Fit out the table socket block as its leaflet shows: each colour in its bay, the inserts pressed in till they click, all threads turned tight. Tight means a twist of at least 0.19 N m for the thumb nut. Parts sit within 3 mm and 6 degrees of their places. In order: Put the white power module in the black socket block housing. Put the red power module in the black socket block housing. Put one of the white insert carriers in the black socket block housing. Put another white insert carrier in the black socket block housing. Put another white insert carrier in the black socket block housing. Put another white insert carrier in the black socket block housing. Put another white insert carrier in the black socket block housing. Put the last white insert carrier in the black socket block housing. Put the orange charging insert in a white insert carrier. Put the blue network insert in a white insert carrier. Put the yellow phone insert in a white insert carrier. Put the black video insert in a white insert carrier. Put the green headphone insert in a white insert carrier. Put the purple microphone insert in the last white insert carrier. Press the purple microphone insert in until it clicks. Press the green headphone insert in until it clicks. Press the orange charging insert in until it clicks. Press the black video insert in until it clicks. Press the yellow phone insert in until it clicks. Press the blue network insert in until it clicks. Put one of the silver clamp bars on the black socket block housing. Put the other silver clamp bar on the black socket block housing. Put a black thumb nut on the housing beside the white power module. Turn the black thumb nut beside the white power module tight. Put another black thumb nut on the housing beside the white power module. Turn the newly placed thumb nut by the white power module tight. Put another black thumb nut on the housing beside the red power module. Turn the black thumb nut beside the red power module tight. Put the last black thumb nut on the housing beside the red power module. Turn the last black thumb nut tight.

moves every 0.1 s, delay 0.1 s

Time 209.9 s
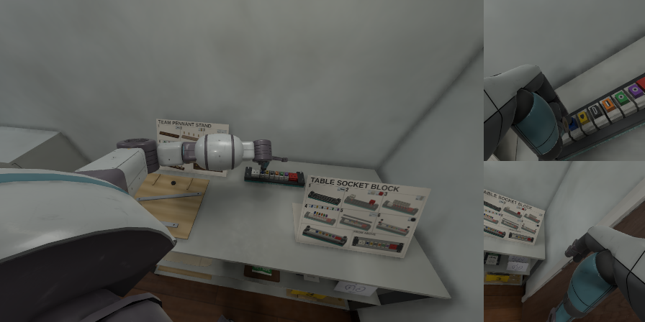C544 R617535179500600500556500583119t521486652i530630654m506630654e584564083 L529661402501600502490502401000t529445600i526440654m508446593e412595353 E534544

L501509500i500501500
L501509500i500501500
L500510499i500499500
L499511499
Li500500501
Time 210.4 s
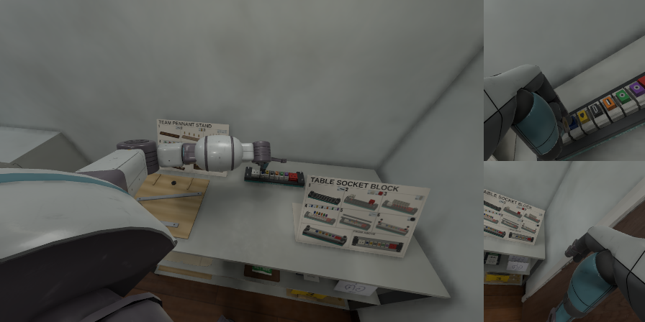C544 R617536180500600500556500583119t521486652i530630654m506630654e583564083 L529662403501600502490502401000t529445600i526442653m508446593e412596353 E534544

L500506498i499497501
L501498498i500498501
L500490499
L500482501e499490504
L500484500
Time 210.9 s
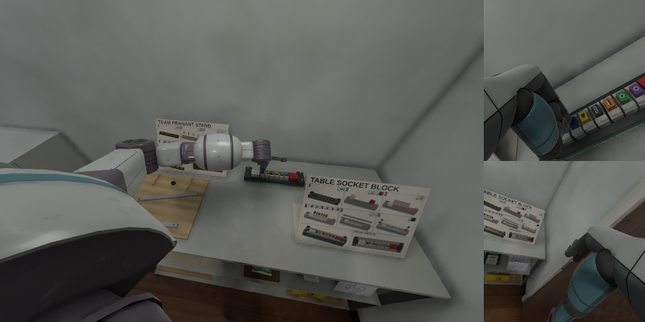C545 R617535179500600500556500583119t521486652i530630654m506630654e583564083 L528659402501600502490502401000t529445600i526439654m508446593e411595352 E534544

hold
hold
hold
L500500501
hold
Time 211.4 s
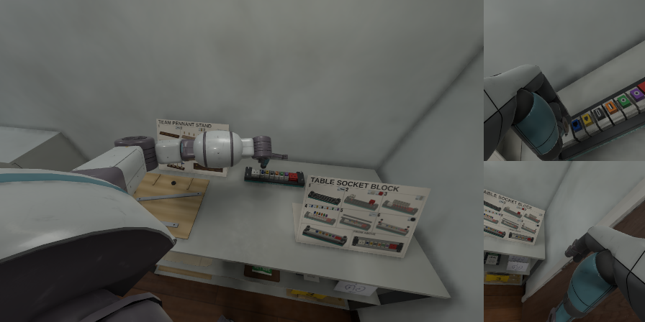C545 R617535179500600500556500583119t521486652i530630654m506630654e583564083 L529656402501600502490502401000t529445600i526439654m508446593e411593353 E534544

hold
Lt500500509i498490503
Lt498509534i496468505
Lt494537551i496449502
Lt493559541i497450498
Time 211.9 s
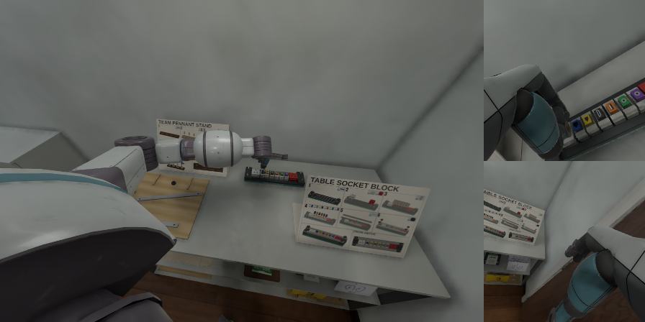C545 R617536179500600500556500583119t521486652i530630654m506630654e583564083 L529656402501600502490502401000t528449623i523419658m508446593e411593354 E534544

Lt495557518i499461494
Lt498533501
Lt499514497
hold
hold
